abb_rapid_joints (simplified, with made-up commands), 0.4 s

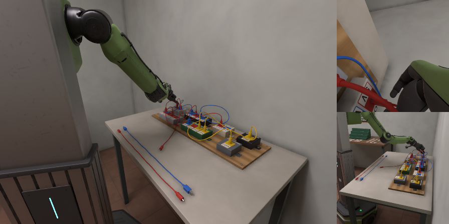R joints 13 35 68 -34 -19, 556 -559 893, 13 -73 -67, 99 17 0, 12, tips 15 28 124, 15 67 125, 7 42 71, -10 40 65. Torso joints 806. Base. Camera -583 -299 1258, 92 -16 -36, -18 -98 -2
MoveAbsJ [12.8,35.5,67.8,-33.8,-19.3], v10, fine, tool0;
g_MoveTo 11.6;
Set_thumb [14.6,27.7,124.3];
Set_index [15.4,66.5,125.5];
Set_middle [6.7,42.1,71.3];
Set_ring [-9.9,40.2,65.3];
Set_torso [805.8];
Set_base [0.0,0.0,0.0];

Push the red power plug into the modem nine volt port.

MoveAbsJ [13.2,35.2,67.0,-33.4,-19.6], v10, fine, tool0;
g_MoveTo 4.6;
Set_thumb [14.6,32.7,124.3];
Set_index [15.4,61.5,125.5];
Set_middle [5.7,43.1,74.2];
Set_ring [-9.9,40.4,66.0];
Set_base [0.1,0.0,0.0];
